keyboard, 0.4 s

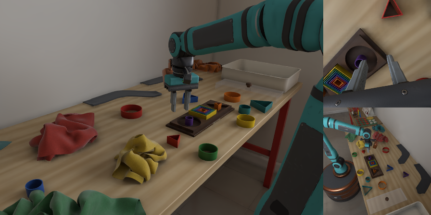R 76 366 867, 0 100 1, -94 0 -35, 40. Camera 462, 1 39 92, 100 -3 0

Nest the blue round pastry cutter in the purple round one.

> a66 r21 s61 z12
